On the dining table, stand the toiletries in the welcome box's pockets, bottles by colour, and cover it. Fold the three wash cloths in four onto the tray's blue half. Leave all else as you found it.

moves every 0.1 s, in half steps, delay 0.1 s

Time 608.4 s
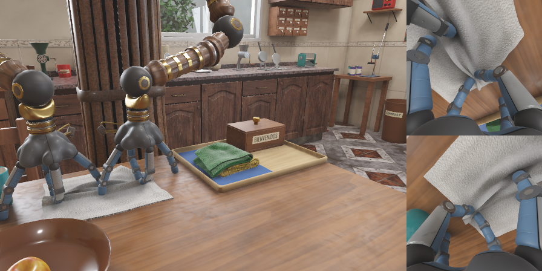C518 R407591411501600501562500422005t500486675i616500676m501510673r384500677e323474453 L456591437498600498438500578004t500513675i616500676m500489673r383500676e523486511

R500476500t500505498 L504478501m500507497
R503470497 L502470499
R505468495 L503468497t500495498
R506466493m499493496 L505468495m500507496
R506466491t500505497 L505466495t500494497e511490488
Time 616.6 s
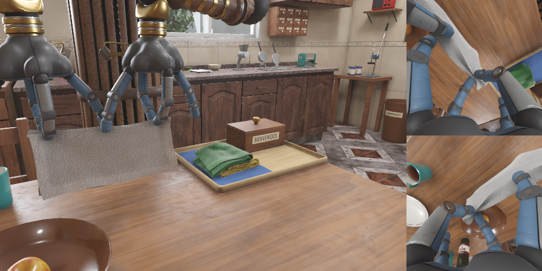C518 R424535382502600501562500422005t500486675i616500677m500511673r384500677e329461428 L473535409498600498438500578003t500513676i616500677m500490675r384500676e540467492

R487398526 L489400528e511474480
R494550515e500512515 L493550517e489516510
R500688506e523554537 L498690506e464552534
R501564502502498501500e510520511 L501566502e487518509
R499364502e487460470 L501366502e522462471
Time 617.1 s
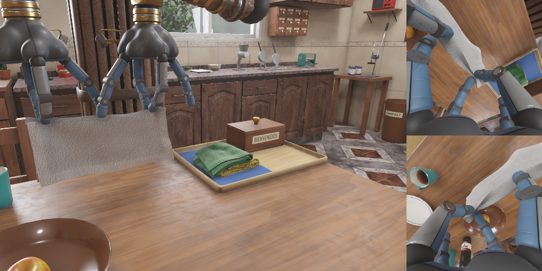C518 R422538386502600502562500421005t500486675i616500677m500511673r384500677e327462430 L470538413498600499438500578003t500513676i616500677m500490675r384500677e539469494

R499446504e495484488 L503446505e509484490
R502648509e523546529 L500648508e469540525
R502664507e527550530 L500666506e464544526
R499564502 L501566504
L503508503
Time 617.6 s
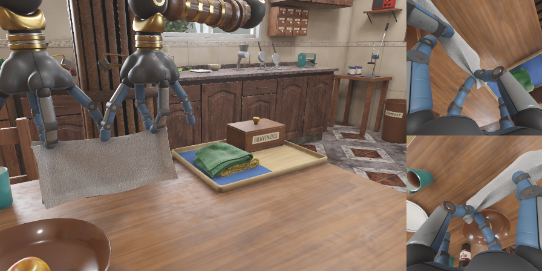C518 R422546386502600502563501422005t500486675i616500677m500511673r384500677e328464432 L470546414498600499438499578003t500513676i615500677m500490675r384500677e537471495

R501498504
hold
hold
hold
R501500502
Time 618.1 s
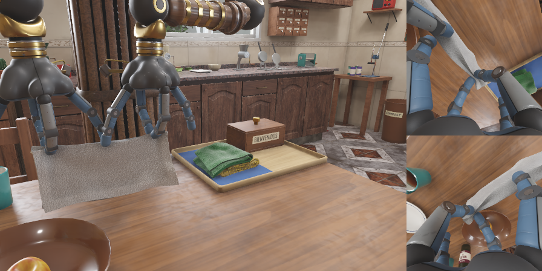C518 R422547386502600502563500422005t500486675i616500677m500511673r384500677e328464433 L471547413498600498438500578003t500513676i615500677m500490675r384500677e537471496

hold
hold
hold
hold
hold
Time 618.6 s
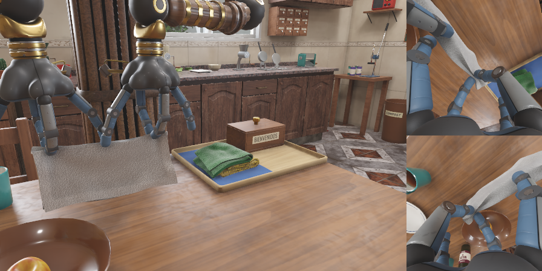C518 R422548386502600502563500422005t500486675i616500677m500511673r384500677e328464433 L471548413498600498438500578003t500513676i615500677m500490675r384500677e537471496

hold
hold
hold
hold
hold
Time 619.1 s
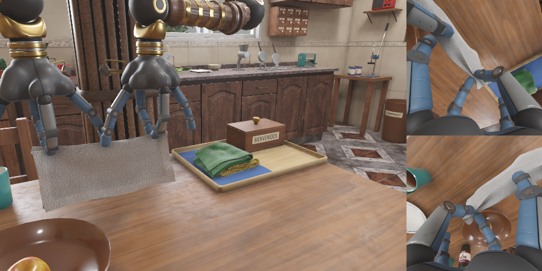C518 R422548386502600502563500422005t500486675i616500677m500511673r384500677e328464433 L471548413498600498438500578003t500513676i615500677m500490675r384500677e537471496

hold
hold
hold
hold
hold
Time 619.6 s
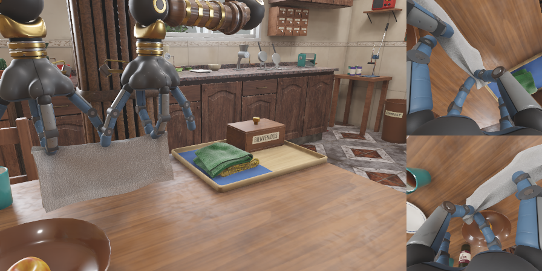C518 R422548386502600502563500422005t500486675i616500677m500511673r384500677e328464433 L471548413498600498438500578003t500513676i615500677m500490675r384500677e537471496

hold
hold
hold
hold
hold
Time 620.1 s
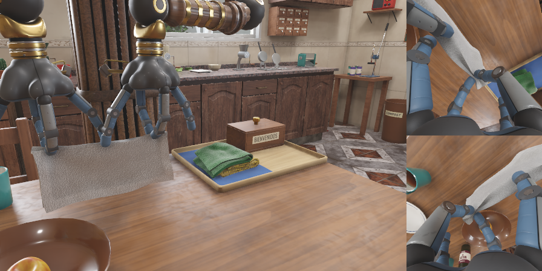C518 R422548386502600502563500422005t500486675i616500677m500511673r384500677e328464433 L471548413498600498438500578003t500513676i615500677m500490675r384500677e537471496

hold
hold
hold
hold
hold
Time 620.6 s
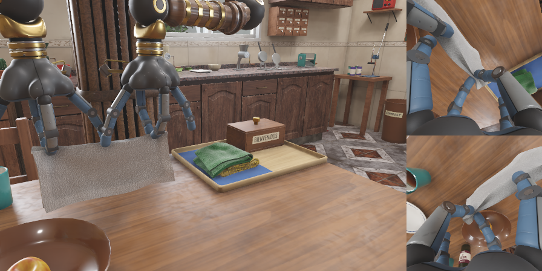C518 R422548386502600502563500422005t500486675i616500677m500511673r384500677e328464433 L471548413498600498438500578003t500513676i615500677m500490675r384500677e537471496

hold
hold
hold
hold
hold
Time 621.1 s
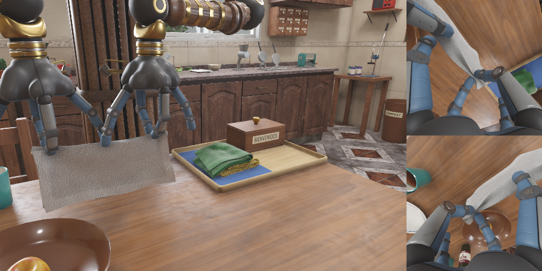C518 R422548386502600502563500422005t500486675i616500677m500511673r384500677e328464433 L471548413498600498438500578003t500513676i615500677m500490675r384500677e537471496

hold
hold
hold
hold
hold
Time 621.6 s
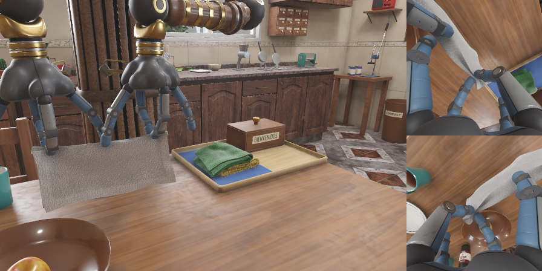C518 R422548386502600502563500422005t500486675i616500677m500511673r384500677e328464433 L471548413498600498438500578003t500513676i615500677m500490675r384500677e537471496

hold
hold
hold
hold
hold
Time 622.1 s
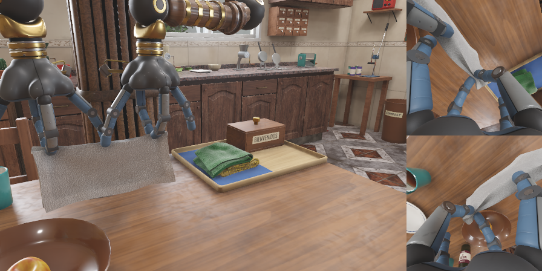C518 R422548386502600502563500422005t500486675i616500677m500511673r384500677e328464433 L471548413498600498438500578003t500513676i615500677m500490675r384500677e537471496

hold
hold
hold
hold
hold
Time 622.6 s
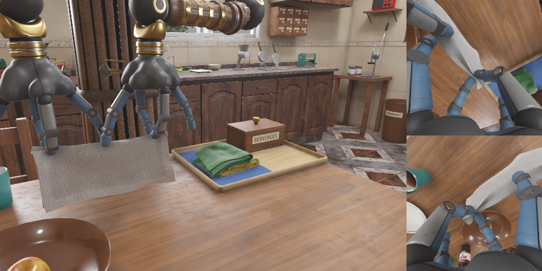C518 R422548386502600502563500422005t500486675i616500677m500511673r384500677e328464433 L471548413498600498438500578003t500513676i615500677m500490675r384500677e537471496

hold
hold
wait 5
R503498497 L502498499
R506498491 L506498491
R512500487 L510500484
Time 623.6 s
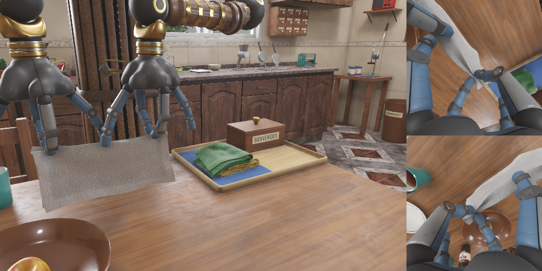C518 R422548385502600502563500422005t500486675i616500677m500511673r384500677e329464432 L471548413498600498438500578003t500513676i615500677m500490675r384500677e537471496

R515502483 L513502481
R514502479 L516502479
R514504477 L516504477
R513506481498502499500 L513506483
R510506486 L510508486
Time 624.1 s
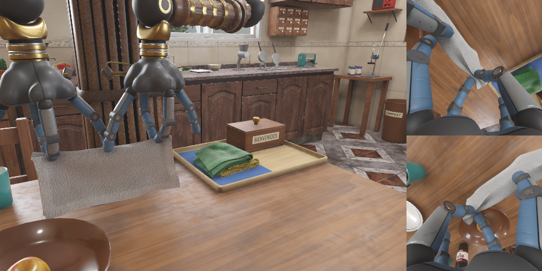C518 R425549380502600502563500422005t500486675i616500677m500511673r384500677e333464429 L474549407498600499438500578003t500513676i615500677m500490675r384500677e536469493

R506508493 L506508491
R503510497 L504510499
R501512502 L499512504
R498514508 L498514508e497498495
R495518513 L495518513
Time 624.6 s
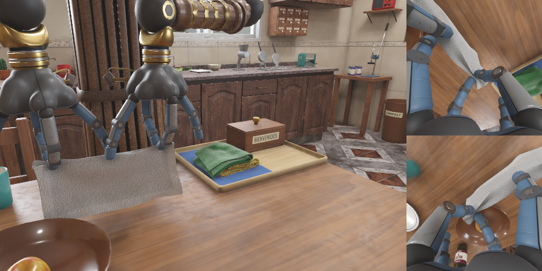C518 R427552377502600501562500421005t500486675i616500677m500511673r384500677e336466428 L475552405498600499438500578003t500513676i615500677m500490675r384500677e535469492

R493520517 L493520517
R491520518 L491522520500502500500
R491518520 L492520521
R490518522 L490518522
R488516524e492502508 L488516524
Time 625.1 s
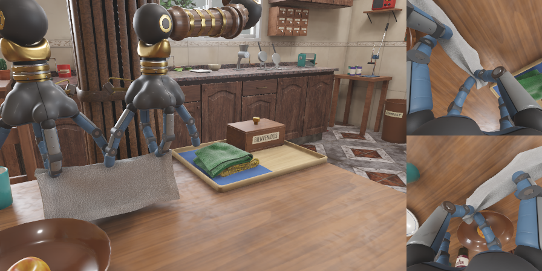C518 R425558381502600501562500421005t500486675i616500677m500511673r384500677e334468432 L473558408498600499439500579003t500513676i615500677m500490675r384500677e534472494

R487516526 L487516526
R487514526 L489516526
R487516527 L487516527
R484516529 L484516529e496508509
R485516527 L487518527
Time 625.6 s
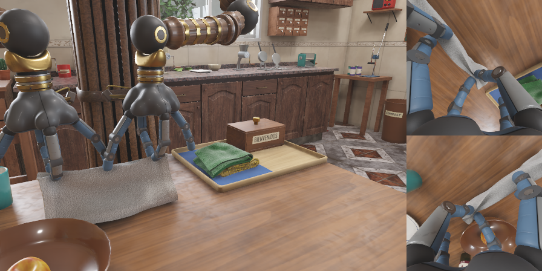C518 R421563387502600501562499421005t500486675i616500677m500511673r384500677e331469436 L470563415498600499438500579003t500513676i615500677m500490675r384500677e533476499

R487518526 L490518524
R488518524 L487518526
R488518524 L485520525
R488520524 L488520524
R487520526 L488520524
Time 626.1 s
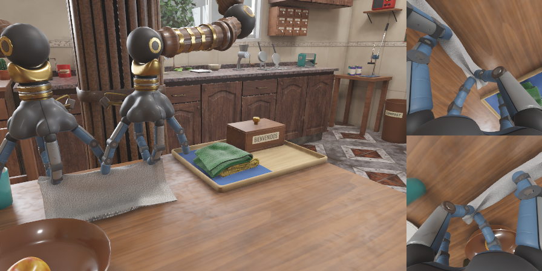C518 R417568394502600501562499421005t500486675i616500677m500511673r384500677e327470442 L466568421498600499438500579003t500513676i615500677m500490675r384500677e531479503

R488520524 L487520526
R488520524 L490520524e494506507
R487518526 L488518524e495506505
R488518524 L488518524e494508509
R488518524 L488520524e491508510
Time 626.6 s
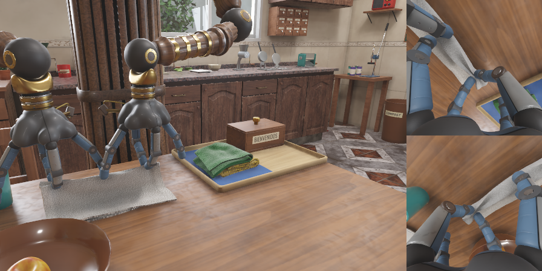C518 R414574400502600501562499421005t500486675i616500677m500511673r384500677e325471446 L462574427498600499438500579003t500513676i615500677m500490675r384500677e529481506

R488518524 L488520524e491508510
R487518526 L489518526e491508510
R488518524 L489518526e493508511
R488518524 L488518524
R490518524 L488518524
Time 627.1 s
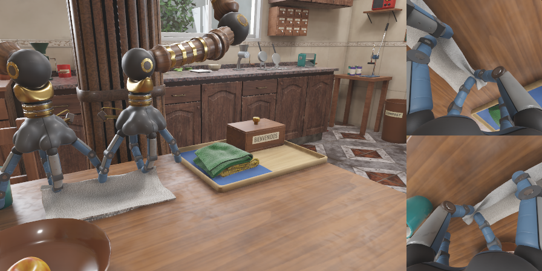C518 R410580406502600501562499421005t500486675i616500677m500511673r384500677e322472451 L459580433498600499438500579003t500513676i615500677m500490675r384500677e527484510

R488518524 L490518524
R488516524 L488518524
R490514522 L490516522
R491512518 L493512519
R493508513 L495508513
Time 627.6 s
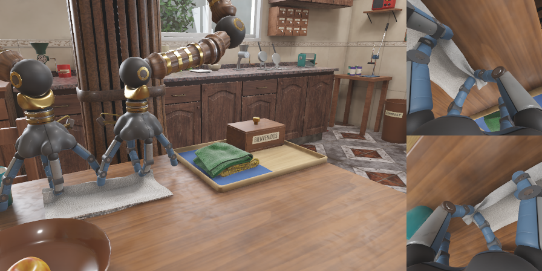C518 R407585412502600501562499421005t500487675i616500677m500511673r384500677e320472454 L455585439498600499438500579003t500513676i615500677m500490675r384500677e525486514

R496504509 L496504509
L498502506
hold
hold
hold
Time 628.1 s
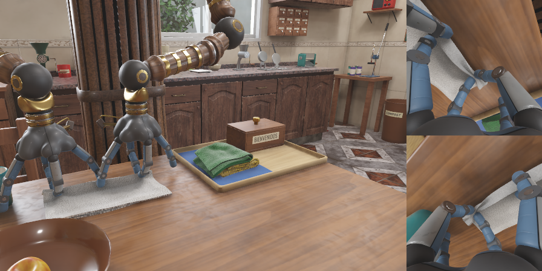C518 R406587413502600501562500421005t500486675i616500677m500511673r384500677e319472455 L454587441498600499438500579003t500513676i615500677m500490675r384500677e524487515

R501498504500498500500t500504498i503500499m500494497r497500498 L499498504t500494496i503500499m500508495r497500499
R500498506500496500500t500498501i513500494m500502501r486500492 L498498506t500499499i515500493m500501499r487500494
R500498508500494500500t500492503i522500487m500511504r476500485 L496498507t500507502i519500490m500491503r478500487
R498498508500494500500t500491503i518500489m500512505r479500487 Lt500507502i522500486m500490504r479500486
R498498506500494500500t500489503i516500489m500514505r485500490 L498498506t500512502i516500489m500485504r484500489
R498498506500494500500t500495501i512500491m500507502r491500493 L498498506t500505501i512500490m500493502r489500492
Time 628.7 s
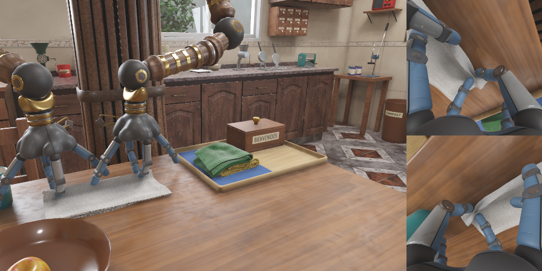C518 R405587415502600501565500424019t500480678i634500667m500518677r364500665e319472455 L454587442498600499438500579014t500518678i633500667m500484677r366500666e524487515

R498498506500496500500t500495501i508500493m500506501r493500495 L497498505t500506501i507500494m500493501r493500495
R498496506500496500500t500498500m500502500 L498498506t500502500m500497500
R498496508500494500500t500496500m500504500 L498498508t500505500m500495500
R498498508499494502500t500498500i505500496m500502500 L498498508t500502500m500498500
R500498506499496502500t500496500i505500496m500504500 L497498505t500505500m500495500r498500498
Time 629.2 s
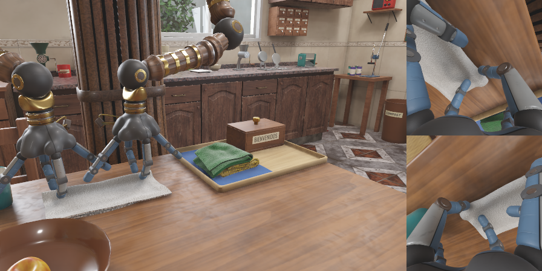C518 R405587416502600502569500427035t500472679i641500662m500527679r354500658e318470454 L453587443498600499438500579033t500527679i646500658m500474679r355500659e524488516

R500498506500496500500t500498500 L497498505t500502500m500497500
R498498508500494500500t500496500m500504500 L498498506t500505500m500494500
R498498508500494500500t500498500 L498498506t500502500m500497500e503498495
R500496506t500494500m500506500 L498494506t500506500m500494500
R501492502t500496500 L501490504
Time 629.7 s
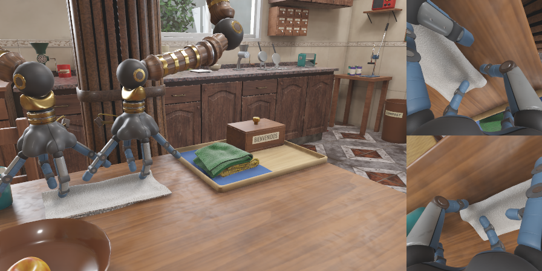C518 R404586417502600502573500431045t500467679i646500658m500532679r354500658e317469452 L452586444498600499438500579045t500532679i646500657m500468679r356500659e525488516

R499486502 L503486505
R499480504 L502482507
R499476504 L500478506m500499500
R499474504 L502476507
R501474504 L506474508
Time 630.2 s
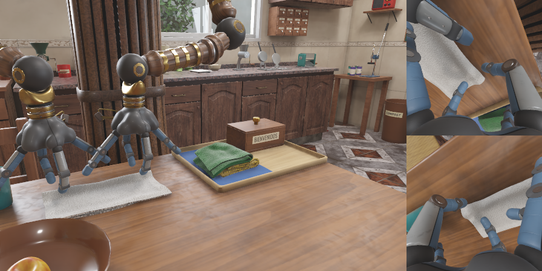C518 R404583417502600502573500431054t500464679i646500657m500537679r354500658e316468452 L452582445498600498438500579053t500537679i646500657m500464679r356500659e526487517

R501474502t500497500m500502500 L509474506t500503500m500497500
R504474501500496500500t500496500m500504500 L515470506t500504500m500496500
R507474498500490500500t500496500 L525466507501502498500e528486497
R514472495499480502500 L536466505501506498500
R519474491499472502500 L545468503502508501500
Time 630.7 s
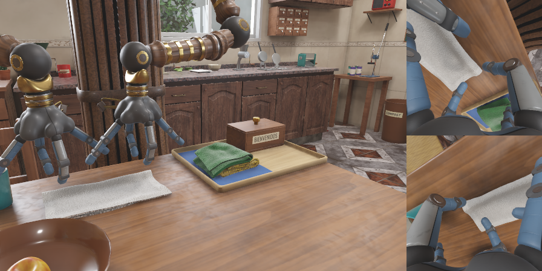C518 R405575417502600502576500435061t500460679i646500657m500540679r354500658e314464448 L456573446499600498440501580060t500540679i646500657m500460679r356500659e533484518

R520476489499470502500 L549470503502508501500
R520476489498470499500 L550470505502506499500
R521476489498470499500 L548470504501506498500
R521478489498470501500t500498500m500503500 L549470503501508498500
R526486494500470500500t500497500 L548470504502508499500e539474500
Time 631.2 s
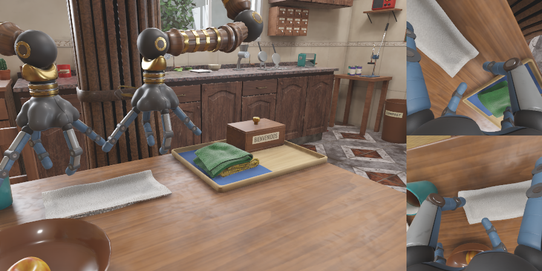C518 R410569413500600501590500457062t500459679i646500657m500541679r354500658e316460439 L469566446499600499445501583061t500541679i646500657m500460679r356500659e543480520

R527494499500470500500 L553472504502506499500t500502500m500498500e541474500
R526500503498470499500 L552478505502508499500e540474506
R527504507500470500500 L554480506500510500500e539474510
R525506507500470500500 L556484506500510500500
R525506507500470500500 L556486508500510500500
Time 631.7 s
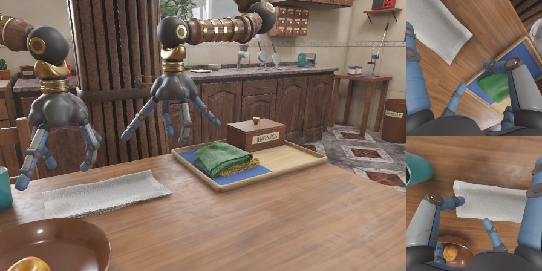C518 R417568413500600501599500486068t500456679i646500657m500543679r354500658e323456428 L483559447500600500452500588065t500542679i646500657m500458679r356500659e554473522

R525506507500470500500 L554488508500510500500
R525506507500470500500 L556488506500510500500
R525506507498470499500 L556488506502510501500
R525506507499470498500 L556488508502510501500
R525506507501472498500 L550488507500510500500e531470508
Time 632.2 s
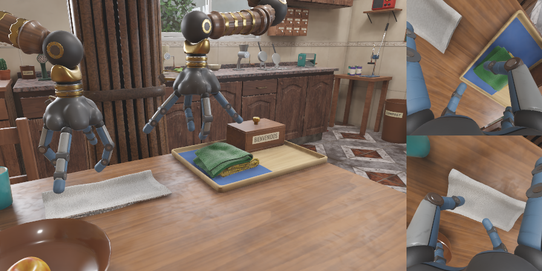C518 R424570414499600500599501515068t500456679i646500657m500543679r354500658e331454420 L498556448500600500461500592065t500542679i646500657m500458679r356500659e564466527

R525506507500472500500 L540490506501508498500e526474505
R523506506500474500500 L530492506501504498500e515484504
R517504505500478500500 L520496503500502500500e512490503
R512502503500484500500 L510496503500502500500e506494500
R508502502500490500500 L501498502
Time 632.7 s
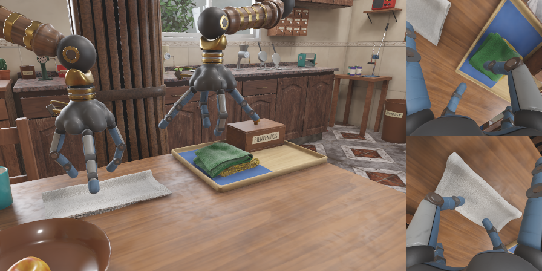C518 R431572415500600500591500542068t500456679i646500657m500543679r354500658e340452413 L509554449500600500467500594065t500542679i646500657m500458679r356500659e571460530

R503500503
hold
hold
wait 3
R498498499
hold
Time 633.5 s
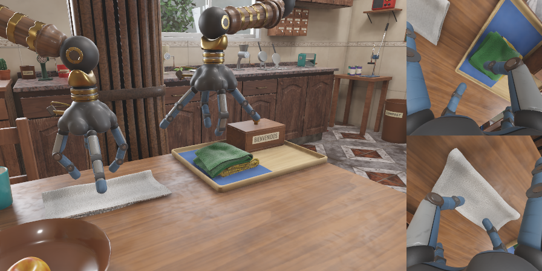C518 R432573415500600501590500544068t500456679i646500657m500543679r354500658e340452413 L509554449500600500467500594065t500542679i646500657m500458679r356500659e571460530

hold
hold
R501502504 L511496505500502500500
R501504504500498500500 L523492508500506500500
R503506505 L538486512500508500500
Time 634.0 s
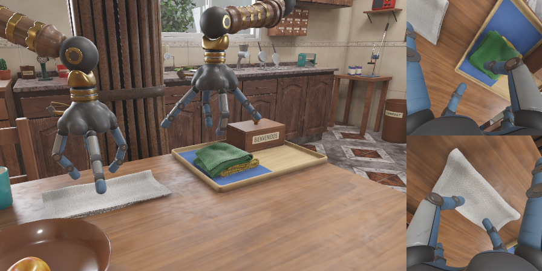C518 R432573415500600501590500544068t500456679i646500657m500543679r354500658e340452413 L510553450500600500468500595065t500542679i646500657m500458679r356500659e571460530

R504508507 L554482516500510500500
R504510507 L567478522500514500500
R504512507498498499500 L576476524500518500500e543450534
R506512510 L580474525500518500500e543446534
R506514510 L580474525500516500500e536448534
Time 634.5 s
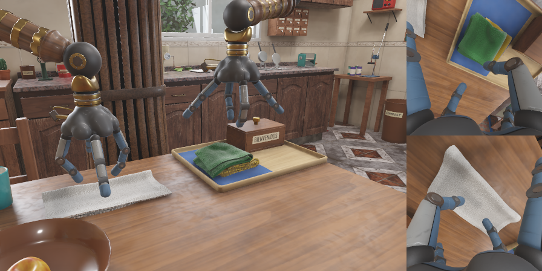C518 R433577417500600500589500546068t500456679i646500657m500543679r354500658e342455414 L530547455500600500483500599065t500543679i646500657m500458679r356500659e583447540

R504514507 L579476523500516500500e532450535
R504514507500498500500 L581478523500518500500e528450534
R504514507 L580482525500516500500e524454533
R502514507498498499500 L580486525500514500500e522456533
R502512507 L580490525500514500500
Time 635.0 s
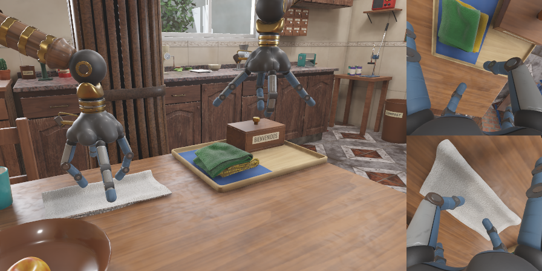C518 R435580418500600500588500547068t500456679i646500657m500543679r354500658e345456414 L550542460500600499497501600065t500542679i646500657m500458679r356500659e589436549

R502512507 L582494526500514500500
R500512506 L582496526500514500500
R499510504 L580498525501514498500
R499510502 L582498526501514498500
R499510502 L582498526500514500500e509472515
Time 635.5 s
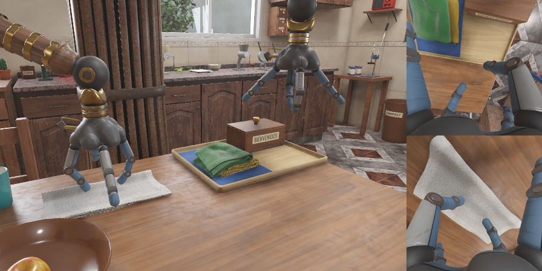C518 R435584419500600500588500547068t500456679i646500657m500543679r354500658e346459415 L573542467500600499512501599065t500542679i646500657m500458679r356500659e593427559

R498510501 L582498526500514500500e509470513
R498510501 L578498525501514498500
R499510502 L569498522501510498500
R499508502 L558498517500508500500
R498504501 L542498513500508500500
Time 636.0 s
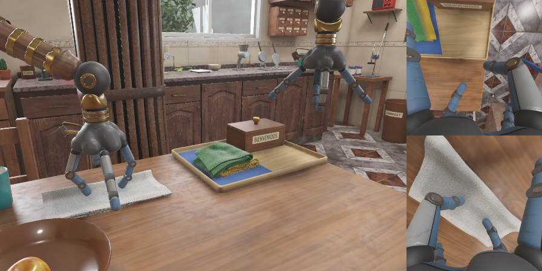C518 R436587419500600500588500547068t500456679i646500657m500543679r354500658e347460416 L595542473499600500524500597065t500543679i646500657m500458679r356500659e595420564

R498502501 L527496509
L511498505499502498500
hold
hold
hold
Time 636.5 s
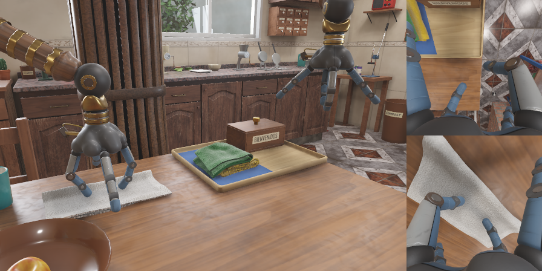C518 R435588420500600499588500547068t500456679i646500657m500543679r354500658e348461417 L601542475500600499527501596065t500543679i646500657m500458679r356500659e595419566

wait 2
R496500499 L496496501
hold
L496496499
L496498499
hold
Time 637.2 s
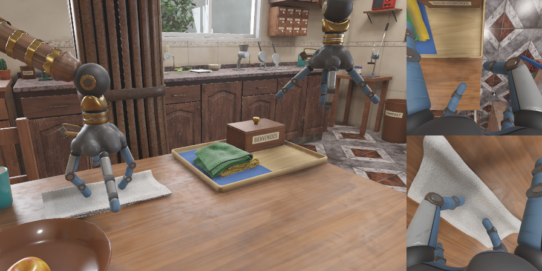C518 R435588419500600499588500547068t500456679i646500657m500543679r354500658e347461417 L600541474500600499527501596065t500543679i646500657m500458679r356500659e595419566

L498498501
R498502501
R498508501
hold
hold
Rm500501500
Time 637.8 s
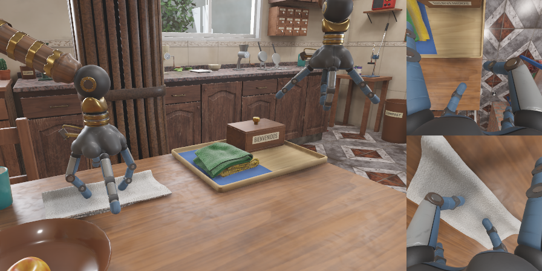C518 R435589419500600500588500547067t500456679i646500657m500543679r354500658e348461417 L600542474500600499527501596065t500543679i646500657m500458679r356500659e595419566

R498502499
hold
Rm499501500
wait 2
R498502499t500502500m500499500
Rt500505498i498500502m500494498r503500503
R498502501t500508497i493500506m500490497r508500506
Ri492500506m500490497
R496502499i492500507r508500506
R496502499t500503500i492500506m500496499r508500506
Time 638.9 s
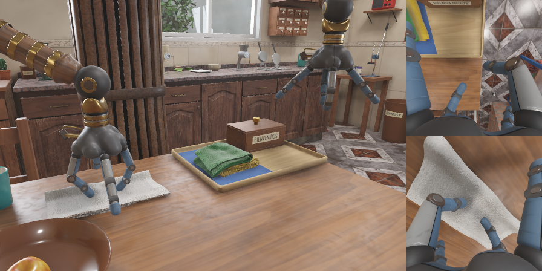C518 R435589419500600499588500547052t500463676i639500663m500535676r362500664e348461417 L600542474500600499527501596065t500543679i646500657m500458679r356500659e595419566

Ri492500506m500497500r508500505
R498502501t500502500i492500506m500497500r508500505
Rt500503500i492500505m500497500r508500505
Rt500502500i494500504r508500505
R498502501t500501501i499500501m500500501r508500505
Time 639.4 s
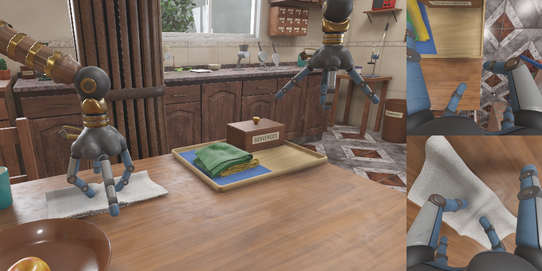C518 R435590419500600499588501547045t500467676i627500672m500531676r374500672e348461417 L600542474500600499527501596065t500543679i646500657m500458679r356500659e595419566

R498504501t500499501i500500499m500502501r504500502
Ri504500497m500503502r498500499
Rt500498501i506500496m500503502r492500495
Ri508500495m500503502r491500495
Rt500497502i509500493m500504502r487500492
